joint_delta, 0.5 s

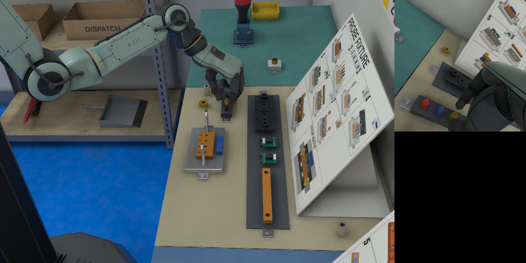R joints -55 12 89 -28 -76 49, 465 414 44, 0 0 -100, 99 12 0, 10, tips 20 36 148, 21 77 150, 8 52 90, -14 49 79. Torso joints 723. Camera 841 -585 771, -34 71 -62, 92 37 -8

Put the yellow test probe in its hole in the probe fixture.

R500498487498515508499i500498500m500500500r501500500
